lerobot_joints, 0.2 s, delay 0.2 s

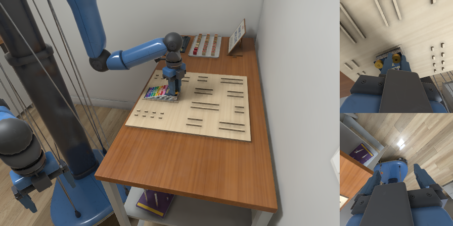R joints -7 9 105 0 -114 7, 474 -166 90, 0 0 -100, 0 -100 0, 94. L joints 43 -6 116 0 -111 -42, 308 430 63, 0 0 -100, 3 -100 0, 24. Torso joints 730. Base. Camera 940 -117 626, -60 48 -64, 66 75 -5
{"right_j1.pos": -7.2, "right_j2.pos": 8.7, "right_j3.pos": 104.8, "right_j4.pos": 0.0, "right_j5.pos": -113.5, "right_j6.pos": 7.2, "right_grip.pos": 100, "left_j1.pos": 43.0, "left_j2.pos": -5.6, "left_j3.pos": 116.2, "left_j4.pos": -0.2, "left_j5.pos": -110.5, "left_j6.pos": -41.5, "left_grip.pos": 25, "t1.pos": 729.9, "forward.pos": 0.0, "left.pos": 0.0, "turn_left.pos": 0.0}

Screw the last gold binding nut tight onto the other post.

{"right_j1.pos": -7.2, "right_j2.pos": 8.7, "right_j3.pos": 104.7, "right_j4.pos": 0.0, "right_j5.pos": -113.5, "right_j6.pos": 7.2, "right_grip.pos": 100, "left_j1.pos": 43.1, "left_j2.pos": -5.5, "left_j3.pos": 116.1, "left_j4.pos": 0.1, "left_j5.pos": -110.5, "left_j6.pos": -92.4, "left_grip.pos": 16, "t1.pos": 729.9, "forward.pos": -0.1, "left.pos": 0.0, "turn_left.pos": 0.0}
